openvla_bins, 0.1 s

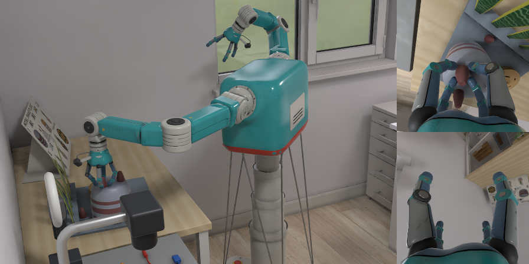R 105 -384 2371, -54 64 55, -82 -25 -52, 126, tips 0 -73 123, 72 0 123, 0 72 123, -72 0 123. L -329 174 1747, 4 94 35, -100 5 -2, 31, tips 0 22 123, 22 0 123, 0 -22 123, -22 0 122. Base. Camera 920, -5 -93 -35

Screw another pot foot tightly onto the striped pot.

128 128 128 128 128 128 255 128 128 128 128 128 128 128 128 128 128 128 128 128 128 128 128 91 114 68 128 128 128 128 128 128 128 128 128 128 128 128 128 128 128
